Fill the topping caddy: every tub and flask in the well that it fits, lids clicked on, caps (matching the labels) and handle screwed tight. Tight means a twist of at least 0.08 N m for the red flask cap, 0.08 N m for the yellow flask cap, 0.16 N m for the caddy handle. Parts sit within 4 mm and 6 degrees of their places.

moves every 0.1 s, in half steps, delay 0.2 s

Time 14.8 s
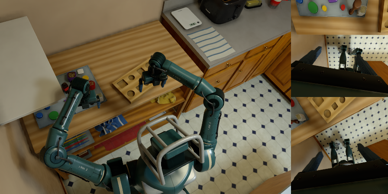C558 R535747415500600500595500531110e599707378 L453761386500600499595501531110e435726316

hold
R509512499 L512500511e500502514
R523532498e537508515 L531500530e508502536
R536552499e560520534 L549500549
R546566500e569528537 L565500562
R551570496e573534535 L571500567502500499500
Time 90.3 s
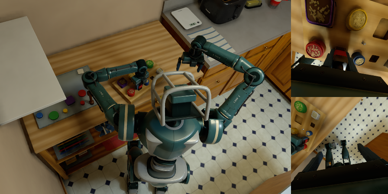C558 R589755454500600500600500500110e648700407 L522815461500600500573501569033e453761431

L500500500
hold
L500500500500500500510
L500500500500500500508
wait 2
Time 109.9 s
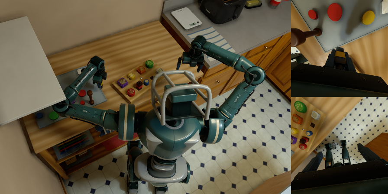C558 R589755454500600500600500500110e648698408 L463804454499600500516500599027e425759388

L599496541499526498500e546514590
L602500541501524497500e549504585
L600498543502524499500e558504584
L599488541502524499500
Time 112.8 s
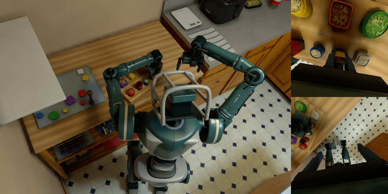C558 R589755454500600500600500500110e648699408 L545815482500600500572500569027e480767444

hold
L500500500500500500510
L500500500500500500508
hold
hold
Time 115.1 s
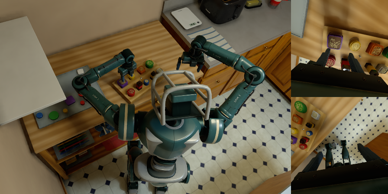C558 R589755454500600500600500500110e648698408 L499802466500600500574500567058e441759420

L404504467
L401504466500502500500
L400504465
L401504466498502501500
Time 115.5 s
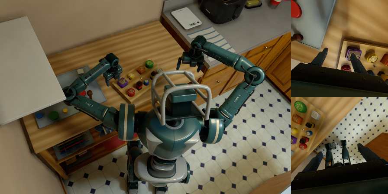C558 R589755454500600500600500500110e648698408 L477803458500600500575500566072e429759401

L404504467
L403504465500502500500
L402504461501502502500
L404504460501502502500
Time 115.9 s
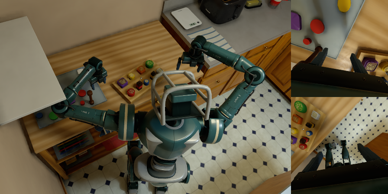C558 R589755454500600500600500500110e648698408 L455804450500600500577500564072e424758383

L404504460498502501500
L405504458498502501500
L409510456e501498446
L417516458501502502500
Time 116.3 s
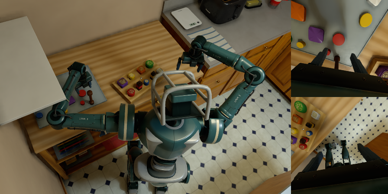C558 R589755454500600500600500500110e648698408 L437805443500600500578500563072e422755367

L438524470
L460530481
L482520491
L495508496
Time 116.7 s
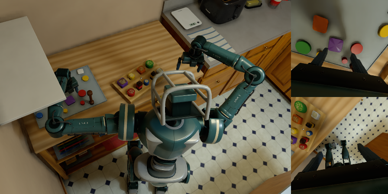C558 R589755454500600500600500500110e648698408 L416809433500600500579500562072e423754358

hold
hold
L499516503500500500496
L499532503
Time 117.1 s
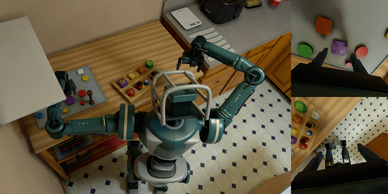C558 R589755454500600500600500500110e648698408 L414811431500600500579500562072e424754357

L498538501
L500538500500498500500
L500530500
L500522500
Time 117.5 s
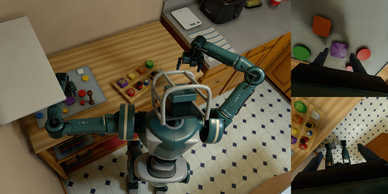C558 R589755454500600500600500500110e648698408 L414817432500600500579500562068e423754357

L500512500
L500504500
hold
L500498500500500500460
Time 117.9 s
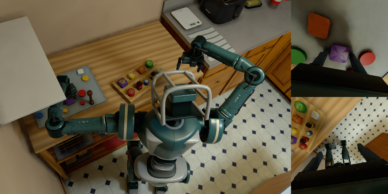C558 R589755454500600500600500500110e648698408 L414822432500600500578500563068e423754358

L500498500500500500460
L500500500500500500460
L500500500500500500460
L500500500500500500490
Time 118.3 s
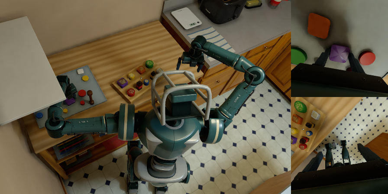C558 R589755454500600500600500500110e648698408 L414822432500600500578500563056e423754358

L500500500500500500490
L500500500500500500490
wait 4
L511478509
L528456522
L551454538
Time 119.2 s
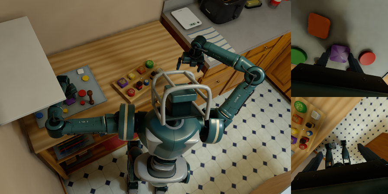C558 R589755454500600500600500500110e648698408 L414821432500600500578500563056e423754358

L570464551499498498500
L580476559499496498500
L584484558
L590486552500498500500
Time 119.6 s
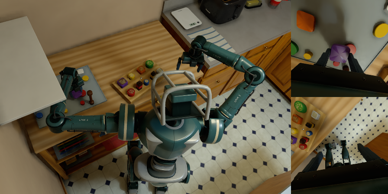C558 R589755454500600500600500500110e648698408 L426812441500600500577500563056e423755364

L594486547500496500500
L596486540
L597486535500498500500
Re498500501 L599486531499496498500e516500569
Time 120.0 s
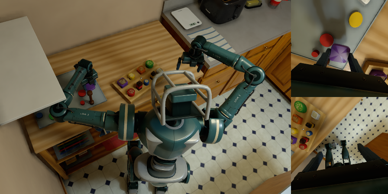C558 R589755454500600500600500500110e648698408 L446809453499600500576501565056e423758379

L600486528501496497500
L600486525
L600488525500498500500
L599486526500496500500
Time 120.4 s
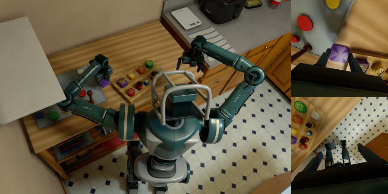C558 R589755454500600500600500500110e648698408 L468806460500600500574500567056e427759395

L593488525
L575496521
L555502516499498498500
L529504507
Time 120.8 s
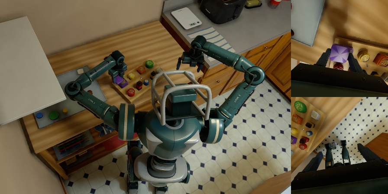C558 R589755454500600500600500500110e648698408 L489803465499600500573501569056e435759412

hold
hold
hold
L498512501
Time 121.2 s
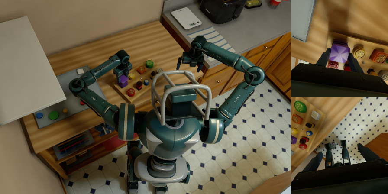C558 R589755454500600500600500500110e648698408 L495804467500600499572500569056e439760418

L498524501500502500500
L497528499
L500526500
L500522500e499500498
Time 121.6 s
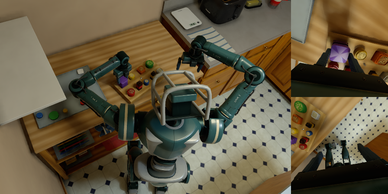C558 R589755454500600500600500500110e648698408 L494807467500600499572501569056e439761417

L498518501
L498516501
L498522501
L498520501500500500500
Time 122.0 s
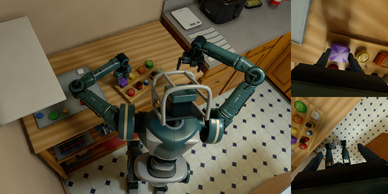C558 R589755454500600500600500500110e648698408 L494810467500600500573500569056e438762417

hold
L498520501
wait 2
L498512501
L498504501499500498510
L498502501499500498508
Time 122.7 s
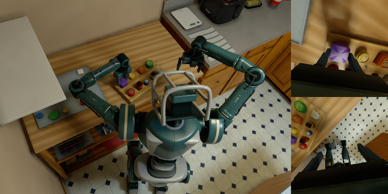C558 R589755454500600500600500500110e648698408 L494810467499600500573500569056e439762417

hold
hold
hold
hold
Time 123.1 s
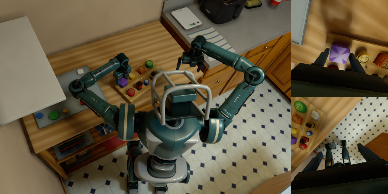C558 R589755454500600500600500500110e648698408 L494811467500600500573500569064e438762417

L499480498
L492462496
L478460493
L462470487
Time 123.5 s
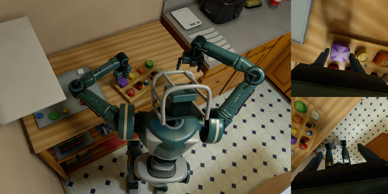C558 R589755454500600500600500500110e648698408 L494808467500600500573500569064e438761417

L447484483500502500500
L436494481501504502500
L426500478500504500500
L422502476500504500500
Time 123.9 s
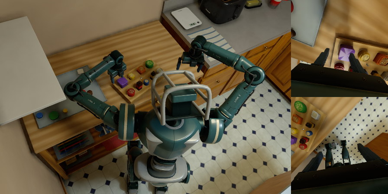C558 R589755454500600500600500500110e648698408 L486802464500600500573500568064e434759411

L416502473500504500500
L410504472500506500500
L405504471501506502500
L399504470499504503500
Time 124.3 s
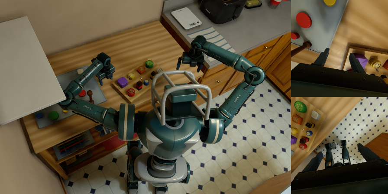C558 R589755454500600500600500500110e648698408 L466803458500600500576500565064e427759397

L398504469498504501500
L397506467500506500500
L397506467500506500500
L398504469501506502500
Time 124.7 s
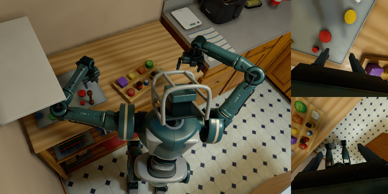C558 R589755454500600500600500500110e648698408 L444804451500600500578500562064e423757381

L402504471
L410504472498504501500
L417504475498506501500
L420504475e499502484
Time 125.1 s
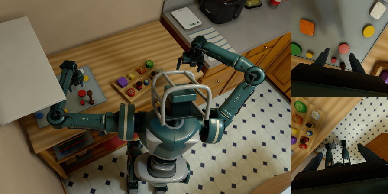C558 R589755454500600500600500500110e648698408 L422805444500600500581500559064e422756369

L425504476501504502500e500504486
L432502479e498502490
L439502482501502502500
L444504483499504503500
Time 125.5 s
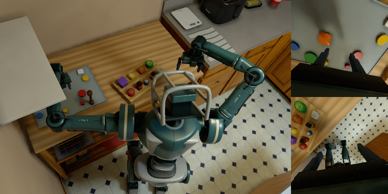C558 R589755454500600500600500500110e648699407 L405805438500600500583500556064e423756365

L453512484498502501500
L463518489
L477524494
L489526498
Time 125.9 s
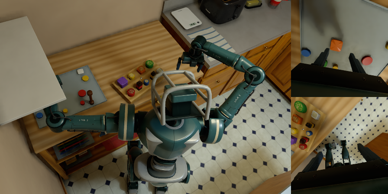C558 R589755454500600500600500500110e648698408 L394807434500600500584500555064e423755365

L496518498
hold
hold
hold
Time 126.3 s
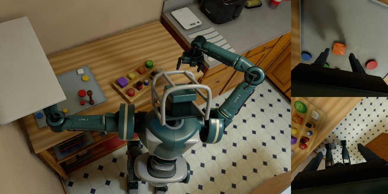C558 R589755454500600500600500500110e648698408 L391812434500600500584500555064e423756365

L500516500500502500496
L500532500
L503538501
L503536501
L500530500
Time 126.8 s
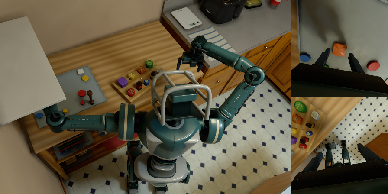C558 R589755454500600500600500500110e648698408 L391815434500600500584500554060e422756365

L499522498
L500510500
hold
L500500500
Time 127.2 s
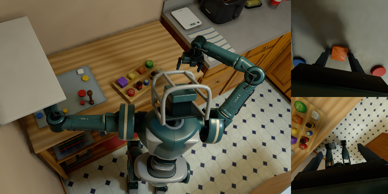C558 R589755454500600500600500500110e648698408 L391821434500600500584500554060e422756366

L500500500500500500460
L500500500500500500460
L500500500500500500460
L500500500500500500490
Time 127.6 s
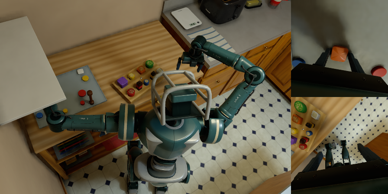C558 R589755454500600500600500500110e648698408 L392822434500600500584500554055e422756366

L500500500500500500490
L500500500500500500490
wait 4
L513476505500502500500
L532456514500504500500
L559456525500514500500
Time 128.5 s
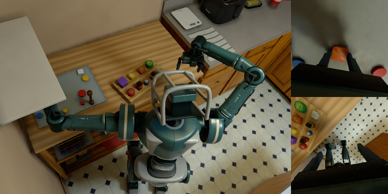C558 R589755454500600500600500500110e648698408 L392822434500600500584500554048e422756366

L581468536500524500500
L593478543500528500500
L596484543500530500500
L596488543499530498500
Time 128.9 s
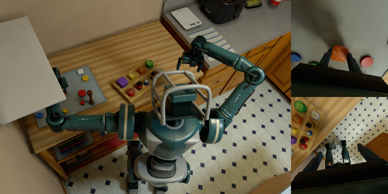C558 R589755454500600500600500500110e648698408 L404813439499600500589500545048e422755366

L596490543499530498500
L597490545500530500500
L597488545500530500500
L596488543501530497500
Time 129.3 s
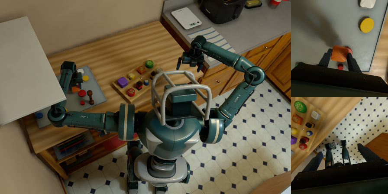C558 R589755454500600500600500500110e648698408 L422811448500600500596500526048e422757374

Re498500501 L596490543501530497500e512502562
L596488543500530500500
L596486543501530502500
L596490543500530500500
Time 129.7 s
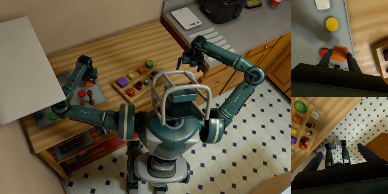C558 R589755454500600500600500500110e648698408 L446808459500600500600500501048e424758387

L596490543500530500500
L594488544500530500500
L596488543502530499500e542494575
L596490543502530499500
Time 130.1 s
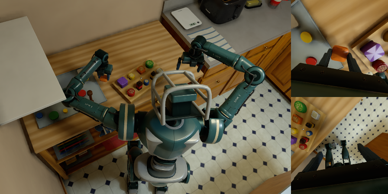C558 R589755454500600500600500500110e648698408 L467805469499600500597501477048e430759404

L596488543500530500500
L596488543500528500500
L596488543502528499500
L594490544502530499500
